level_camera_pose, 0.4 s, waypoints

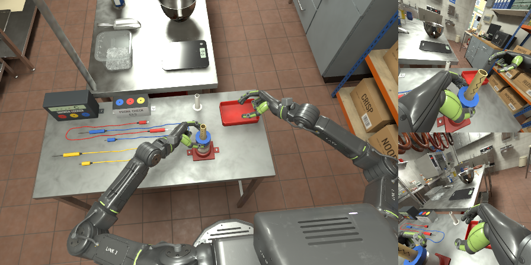R 154 809 495, -82 56 -7, -9 -1 100, 45, tips 15 17 124, 24 77 126, 6 77 125, -10 40 66, -22 39 59. L -3 855 398, 81 59 1, 1 0 -100, 50, tips 16 -14 124, 24 -79 125, 7 -78 125, -10 -42 56, -22 -41 51. Base. Camera 995, -1 90 44, 100 1 0
R538702374418556493491499600045t500500500i500500500m500500500r500500500l500500500 L499714350581559501501500400050t500500500i500500500m500500500r500500500l500500500 B500500500

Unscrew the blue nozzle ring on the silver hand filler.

L500715349574559534542500409035t503457486i497523495m499520494r500498499l501500500
